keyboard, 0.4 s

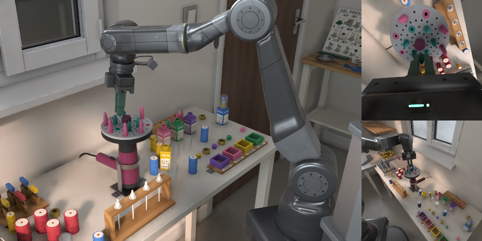R -169 542 1110, -10 99 -3, 36 0 -93, 11. Base. Camera 831, 1 46 89, 100 -2 0

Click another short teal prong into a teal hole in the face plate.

> a4 f31 s13 x11
